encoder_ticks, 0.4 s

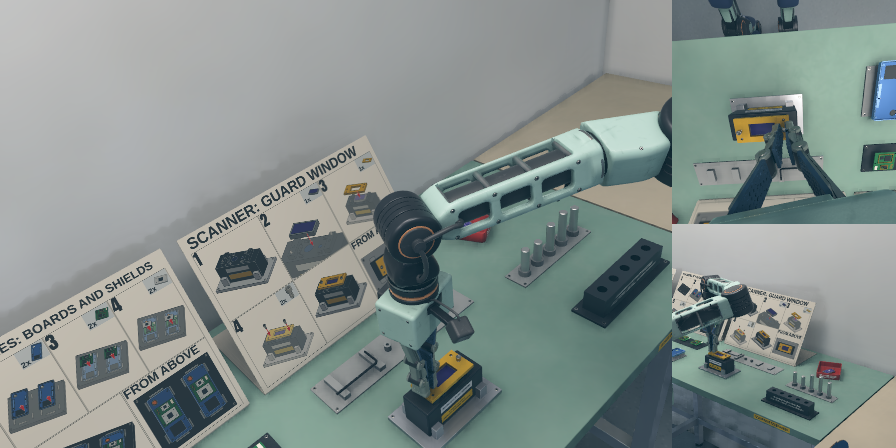R joints 41 70 90 110 108 -83 -127, 473 113 98, 1 0 -100, -25 97 0, 7. Torso joints 363. Camera 27 461 793, 71 -41 -57, -59 -79 -16
2515,2850,3070,3298,3276,1100,605,7,363

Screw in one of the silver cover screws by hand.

2514,2778,3015,3300,3331,1174,1197,0,364
